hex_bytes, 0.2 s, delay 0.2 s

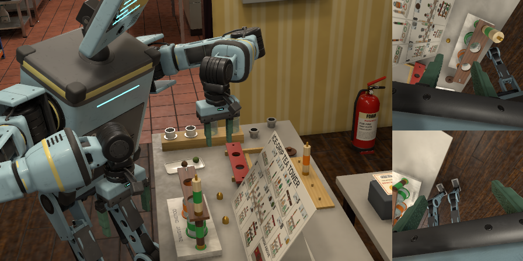R -205 738 932, 0 100 0, -68 0 -73, 110. L 25 700 1215, 0 100 0, -96 0 -29, 48. Base. Camera 1055, -3 48 88, 100 6 0

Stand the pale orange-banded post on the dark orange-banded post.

8008008008008008000007395B582480B7F56638FB800800800
